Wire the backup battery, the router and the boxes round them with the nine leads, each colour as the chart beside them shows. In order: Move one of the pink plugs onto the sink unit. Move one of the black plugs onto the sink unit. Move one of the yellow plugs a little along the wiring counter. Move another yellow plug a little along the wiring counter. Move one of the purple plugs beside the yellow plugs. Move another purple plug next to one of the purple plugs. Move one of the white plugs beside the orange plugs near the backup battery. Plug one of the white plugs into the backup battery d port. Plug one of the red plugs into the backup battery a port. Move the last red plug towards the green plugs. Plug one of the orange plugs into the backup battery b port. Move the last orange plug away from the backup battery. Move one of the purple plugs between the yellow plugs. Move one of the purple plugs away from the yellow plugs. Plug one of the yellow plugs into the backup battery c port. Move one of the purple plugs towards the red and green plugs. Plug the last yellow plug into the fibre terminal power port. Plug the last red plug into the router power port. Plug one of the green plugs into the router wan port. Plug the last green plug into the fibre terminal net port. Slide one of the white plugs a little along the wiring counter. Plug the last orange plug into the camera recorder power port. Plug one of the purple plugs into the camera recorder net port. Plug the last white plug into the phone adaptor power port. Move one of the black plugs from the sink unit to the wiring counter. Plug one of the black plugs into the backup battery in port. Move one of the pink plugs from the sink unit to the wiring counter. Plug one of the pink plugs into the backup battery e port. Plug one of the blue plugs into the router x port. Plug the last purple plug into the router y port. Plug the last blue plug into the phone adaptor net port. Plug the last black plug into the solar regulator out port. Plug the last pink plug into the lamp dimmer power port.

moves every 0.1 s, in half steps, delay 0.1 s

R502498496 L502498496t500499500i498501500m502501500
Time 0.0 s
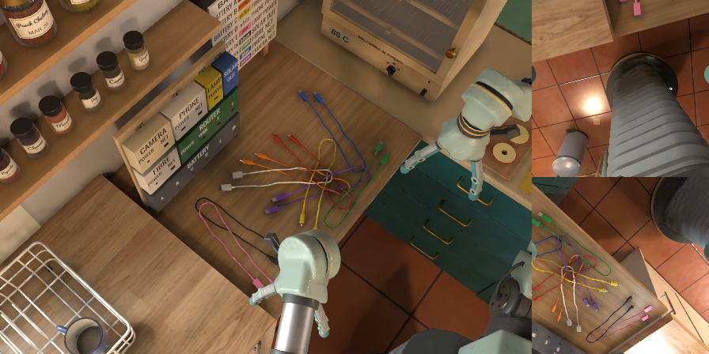C564 R595733372500600500459500409142t500418647i571541647m429541647e662698371 L519750309500600500541500591142t500582647i571459647m429459647e512704240

Lt500498500i495503501m505503501
Lt500480506i482511506m518511506
Lt500473507i482511505m518511505
Lt500473506i482511504m518511504
R502496496 Lt500469501i481511502m519511502
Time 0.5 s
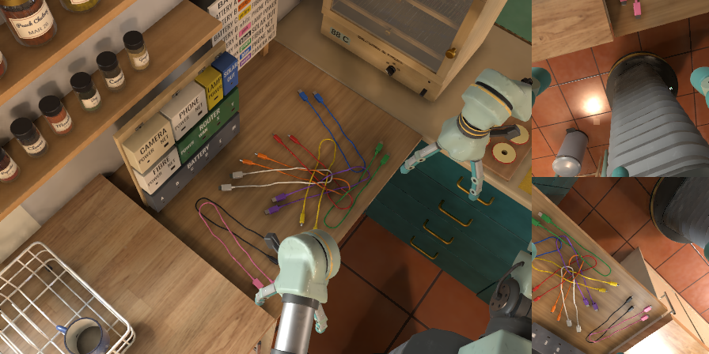C564 R595733372500600499459499409142t500418647i571541647m429541647e662698371 L519750309500600500541500591110t500561653i555468651m445468651e512704240

Lt500466496i481510500m519510500
Lt500466493i481510499m519510499
Lt500468488i482510498m518510498
Lt500470484i482510496m518510496
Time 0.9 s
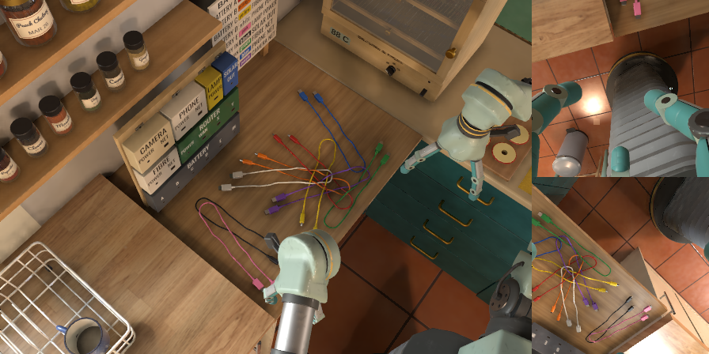C564 R595733372500600499459499409142t500418647i571541647m429541647e662698371 L519750309500600500541500591051t500522649i534480652m466480652e512704240

Lt500472481i484509496m516509496
Lt500476479i486509496m514509496
Lt500480481i490506498m510506498
Lt500484483
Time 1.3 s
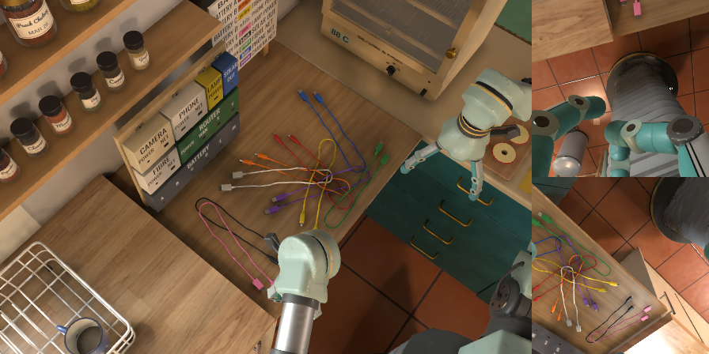C564 R595733372500600499459499409142t500418647i571541647m429541647e662698371 L519750309500600500541500591017t500488626i516491648m484491648e512704240

Lt500487481
hold
Lt500496492
L502496495t500499495
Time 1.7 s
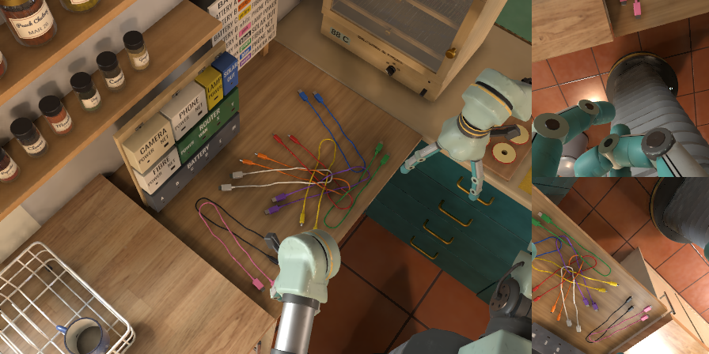C564 R595733372500600499459499409142t500418647i571541647m429541647e662698371 L519750309500600500541500591020t500473606i512493647m488493647e512704240

L503494493t500500496
Lt500500496
L502496495t500500497
hold
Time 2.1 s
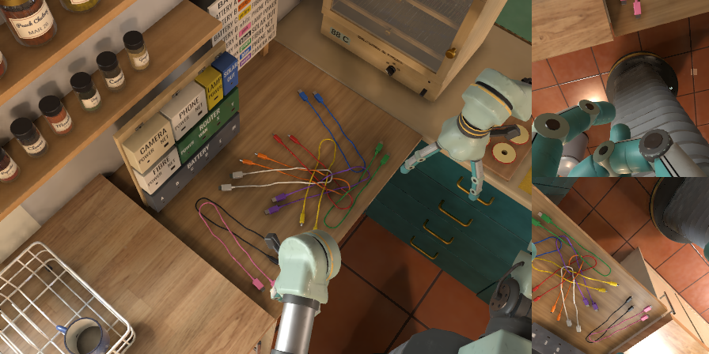C564 R595733372500600499459499409142t500418647i571541647m429541647e662698371 L520750308500600500541500591020t500472601i512493647m488493647e512704239

hold
Rt500502499i499499499m501499499 Lt500500501
Rt500508502i490494503m510494503
Rt500527507i482489505m518489505 Lt500500502
Rt500527507i482490505m518490505 Lt500500502
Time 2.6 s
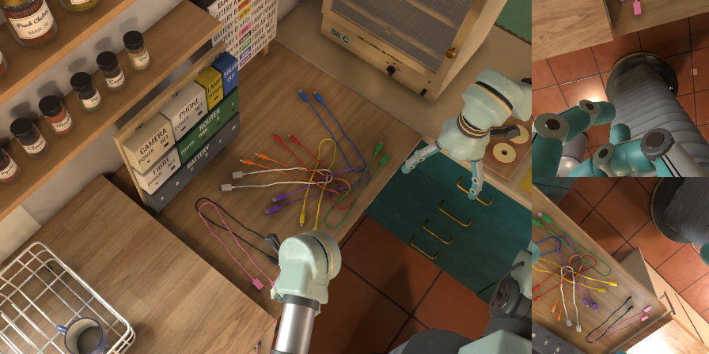C564 R595733372500600499459499409130t500427649i563536649m437536649e662698371 L519750309500600500541500591020t500472601i512493647m488493647e512704239

Rt500528504i481489503m519489503
Rt500532499i481490502m519489502
Rt500533494i481489500m519489500 Lt500500499
Rt500533491i482490499m518490499 Lt500500498
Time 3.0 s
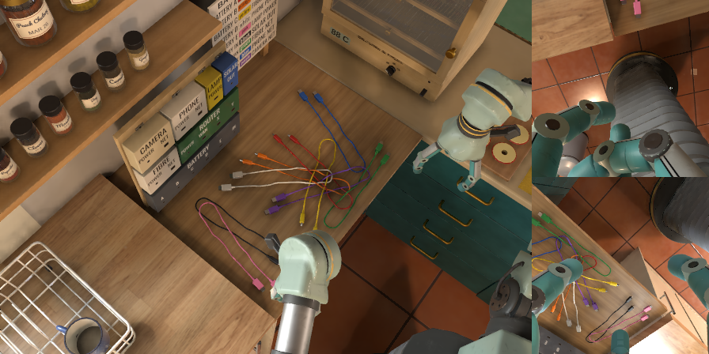C564 R595733372500600499459499409068t500467652i541524652m459523652e662698371 L520750309500600500541500591020t500472602i512493647m488493647e512704239

Rt500531486i482489497m518490497 Lt500500498
Rt500529483i483490496m517490496
Rt500526480i485491496m515491496
Rt500522480i487492497m513492497 Lt500500501
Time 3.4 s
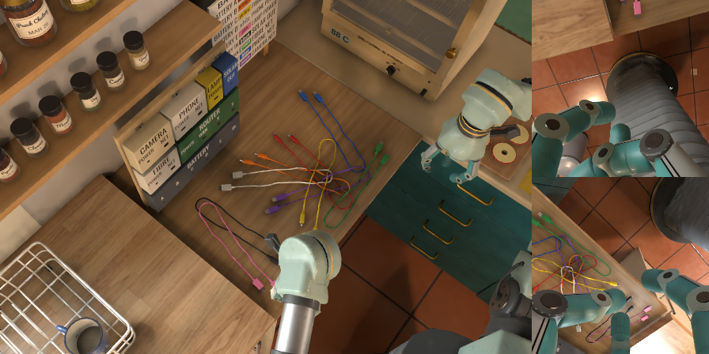C564 R595733372500600499459499409019t500504633i521512649m479512649e662698371 L520750309500600500541500591020t500472600i512493647m488493647e512704239

Rt500518482i491495498
Rt500515484 Lt500500502
Rt500511483
hold
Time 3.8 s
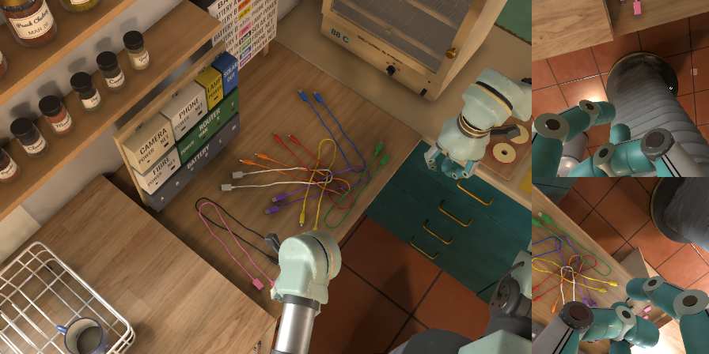C564 R595733372500600499459499409019t500525611i512507647m488507647e662698371 L520750309500600500541500591020t500472602i512493647m488493647e512704239

R502496495 Lt500500499
R503494493t500500496 Lt500500498
Rt500499496
Rt500499496
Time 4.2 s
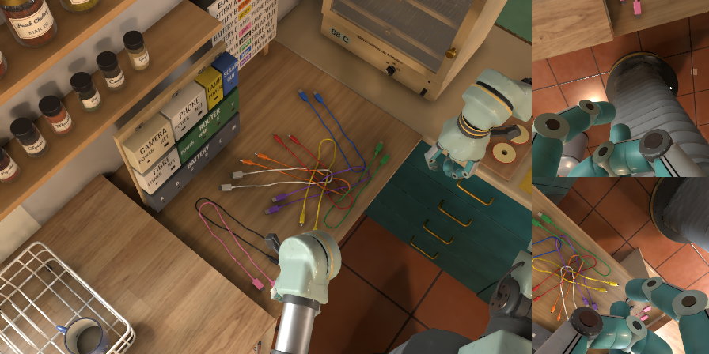C564 R596733372500600499459499409021t500528603i512507647m488507647e662697370 L520750309500600500541500591021t500472601i512493647m488493647e512704239

Rt500500496
Lt500500501
hold
Lt500500502
R503498499t500500501
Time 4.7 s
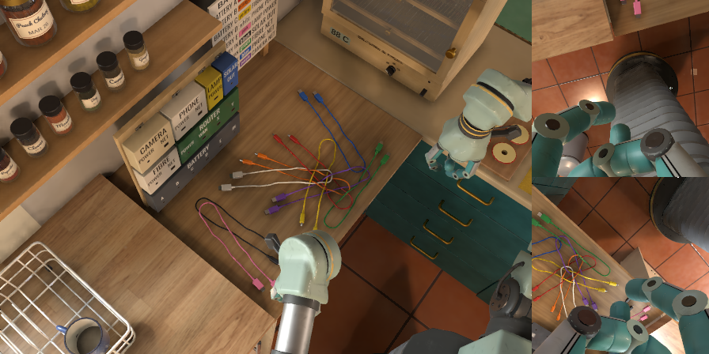C564 R596733372500600499459499409021t500528599i512507647m488507647e662697370 L519750309500600500541500591021t500472601i512493647m488493647e512704239

R504500502499496502500
R506502505498494504500t500500502 Lt500500499
R509504509499490508500t500501502 Lt500500498
R514506513498486510500t500501502e523522504 Lt500500498
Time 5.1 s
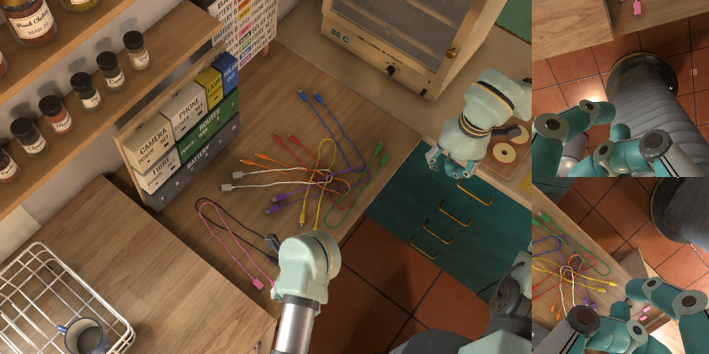C564 R596733373499600499461498408021t500528600i512507647m488507647e663699371 L519750308500600500541500591021t500472602i512493647m488493647e512704239

R517510516496482514500e527526503
R518512519495476515500t500500501e530530502
R515516520494472517500t500499499e530540507 Lt500500501
R514522524496468518500t500499498e530548511
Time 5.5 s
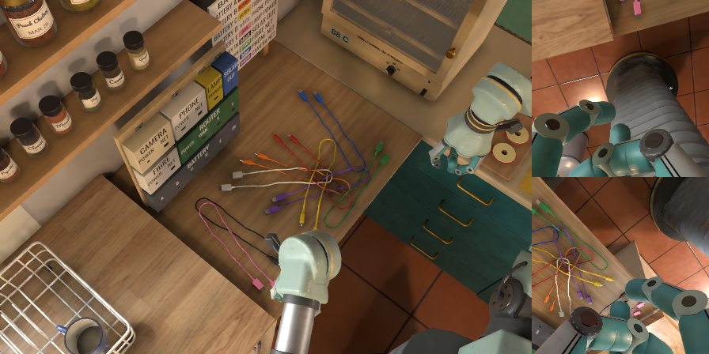C564 R598735376492600496471494405021t500528602i512507647m488507647e668704371 L520750309500600500541500591021t500472600i512493647m488493647e512704239

R513526525497466521500e529554513 Lt500500502
R508530526498460523500e528560515
R504532526499456528500t500500501e526566516
R496536523500452529500e520570518 Lt500500499
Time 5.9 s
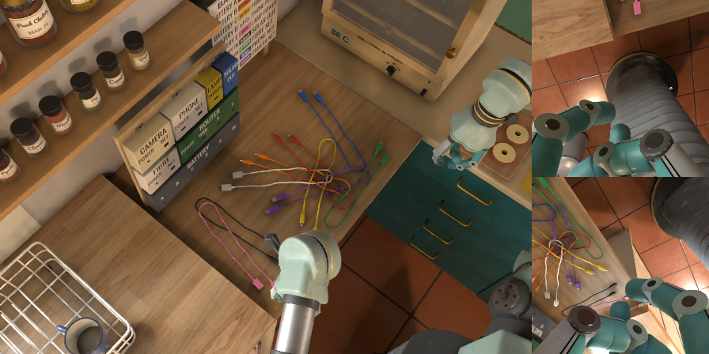C564 R599740380481598491491489401021t500528600i512507647m488507647e673714373 L520750309500600500541500591021t500472603i512493647m488493647e512704239

R490538522501448531500t500501502 Lt500500498
R481540518506444531500
R471538516507440534500e495576526
R460536511511438534500e485574528
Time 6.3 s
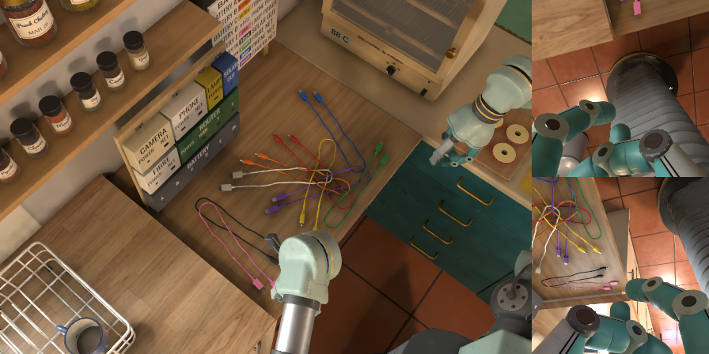C564 R597746384468593484522491403021t500528602i512507647m488507647e676725376 L520750309500600500541500591021t500472601i512493647m488493647e512704239

R451534507515436535500t500500499e475572531 Lt500500501
R442530502519434537500t500499498e469564530
R435526497520432538500e462560531 Lt500500502
R430518490523432537500e452552533 Lt500500501
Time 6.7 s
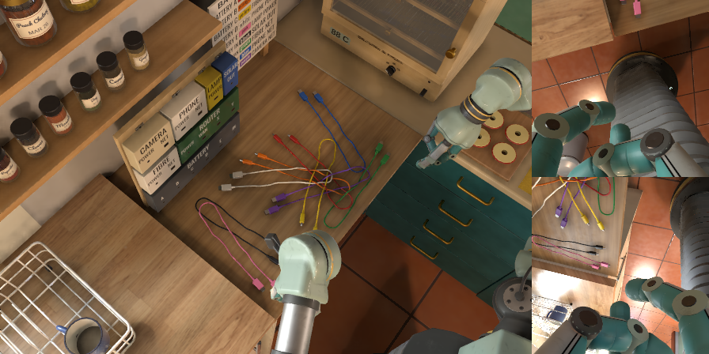C564 R589752385457587478555506417021t500528601i512507647m488507647e672736381 L519750309500600500541500591021t500472601i512493647m488493647e512704239

R425512486526432536500t500500501e446544533
R422504483530432535500e442530531 Lt500500499
R421498480531434534500t500501502 Lt500500498
R423492476533436534500
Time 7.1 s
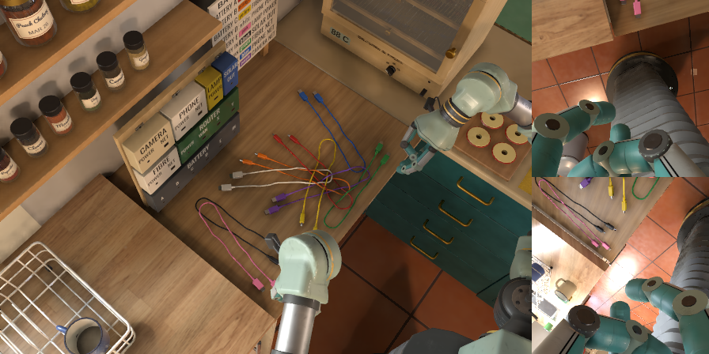C564 R576754383450582471578529445021t500528601i512507647m488507647e663742386 L519750309500600500541500591021t500472602i512493647m488493647e512704239

R424486475534440533500e437510522
R429482473534442531500e443498520 Le501500507
R433478472535446529500t500499499e443490514 Lt500500501
R438476472534450526500t500499498e451482511
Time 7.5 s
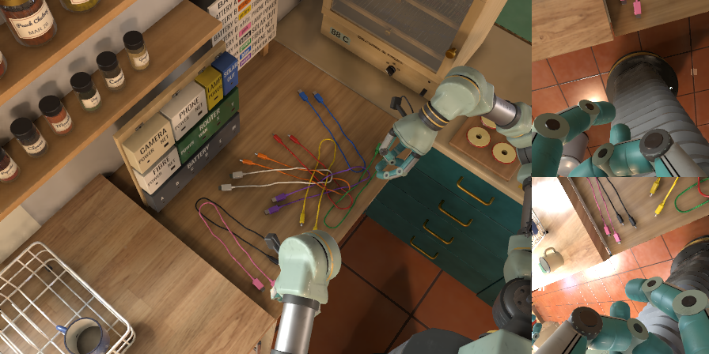C564 R564752380446578468584550479021t500529602i512507647m488507647e654743389 L519750309500600500541500591021t500472600i512493647m488493647e512703239

R442474472535452524500e451478511 Lt500500502
R451474473532458521500e457478509
R458476477529464518500e462480507
R465478480526470516500t500500501e467480505 Lt500500499
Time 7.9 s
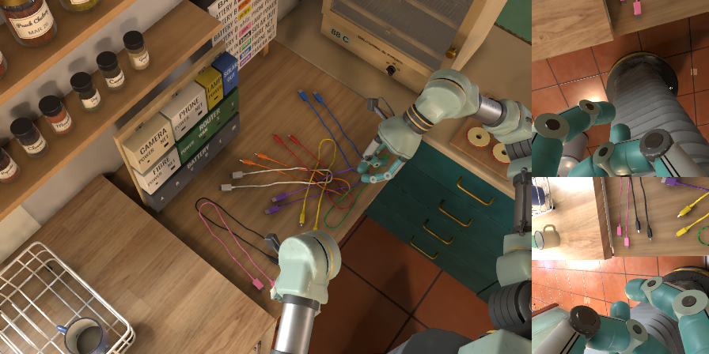C564 R555749376444577468578561512021t500528600i512507647m488507647e647739390 L519750308500600500541500591021t500472602i512493647m488493647e512703239

R472480483523474512500t500501502e472478503 Lt500500498
R478482486519478511500e479482502
R483484488516484509500e484486502
R489488491510490507500e491490500
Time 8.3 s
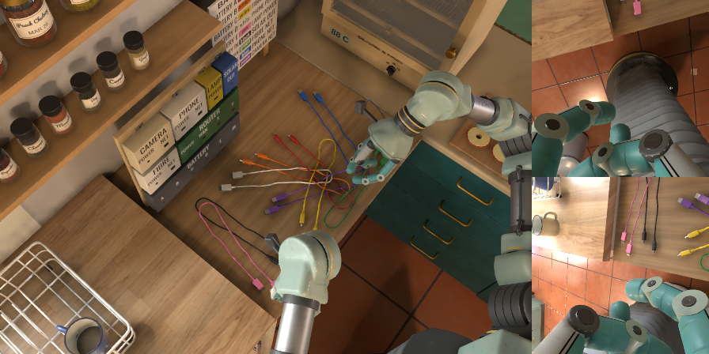C564 R550746374443577470571564531021t500529602i512507647m488507647e644736391 L519750309500600500541500591021t500472601i512493647m488493647e512704239

Rt500499499e496494500 Lt500500501
Rt500499498
Lt500500502
hold
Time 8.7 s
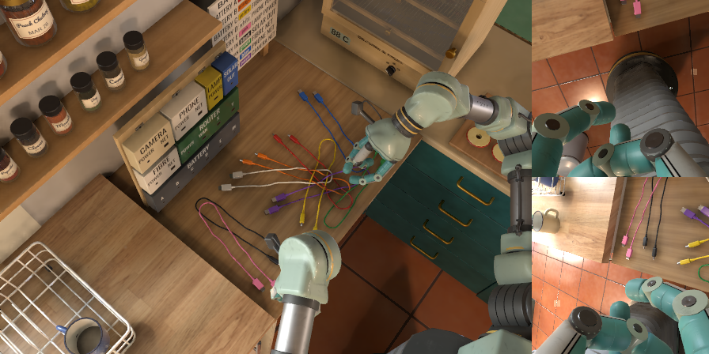C564 R549745373443576471568564535021t500528601i512507647m488507647e644736391 L520750308500600500541500591021t500472601i512493647m488493647e512704239

hold
Rt500500501 Lt500500499
Lt500500498
Rt500501502 B505496496
B514488489
